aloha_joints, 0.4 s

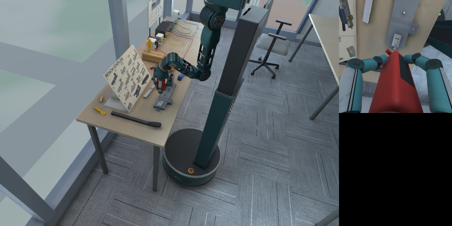R joints -58 -8 138 -35 -104 -137, 264 176 184, 0 0 -100, -100 4 0, 41, tips 0 -27 151, 24 14 151, -27 16 152. Torso joints 763. Base. Camera -261 1054 1024, 31 -62 -72, -86 -51 7
[-1.011, -0.139, 2.403, -0.617, -1.814, -2.383, 0.28, 0.000, -0.027, 0.151, 0.024, 0.014, 0.151, -0.027, 0.016, 0.152, 0.763, 0.000, 0.000, 0.000]

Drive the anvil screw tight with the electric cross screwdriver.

[-0.999, -0.153, 2.375, -0.595, -1.776, -2.358, 0.18, 0.000, -0.005, 0.141, -0.006, 0.002, 0.136, 0.004, -0.002, 0.134, 0.763, 0.000, 0.000, 0.000]
